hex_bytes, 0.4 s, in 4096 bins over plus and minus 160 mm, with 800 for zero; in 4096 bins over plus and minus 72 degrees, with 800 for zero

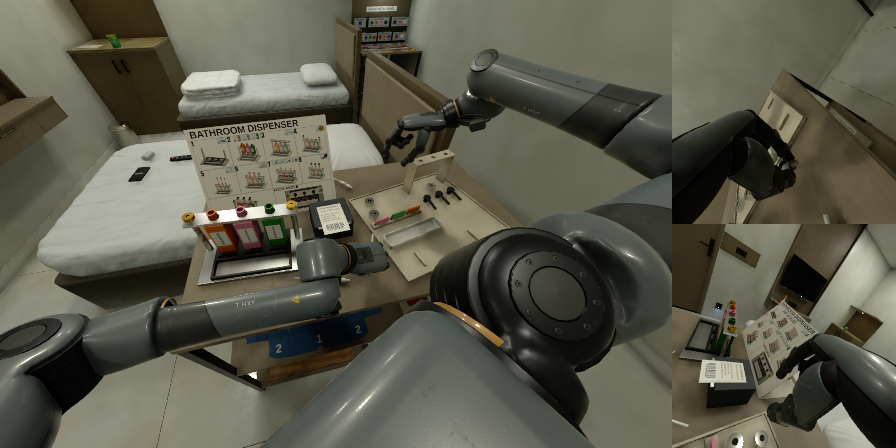R 161 322 530, -33 94 -6, -89 -29 35, 19, tips 17 22 124, 26 72 125, 6 44 75, -13 40 67. L 88 508 305, 8 92 39, -97 17 -20, 0, tips 15 -34 123, 24 -56 125, 6 -44 70, -13 -41 61. Base. Head -38 48. Camera 564, 0 74 67, 100 0 0

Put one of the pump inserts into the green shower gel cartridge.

800800800800800800CC58008008008008008008008008008008008005B885D47C80096E69DFEE8008008008008008008007FF7D47FF7F37D8800800800800800
